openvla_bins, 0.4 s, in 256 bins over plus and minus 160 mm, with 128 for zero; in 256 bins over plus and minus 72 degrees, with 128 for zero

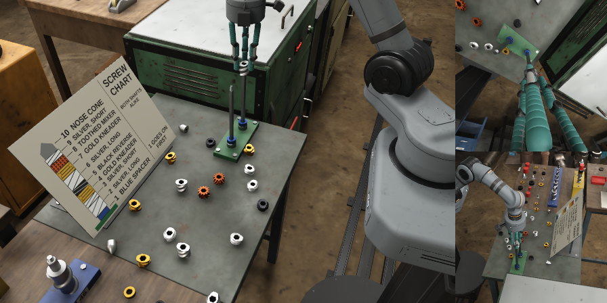R 47 -250 1082, 1 71 70, -82 -40 42, 31. Base. Camera 841, -1 -71 -70

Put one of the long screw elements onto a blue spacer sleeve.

128 147 146 128 128 128 57 128 128 128
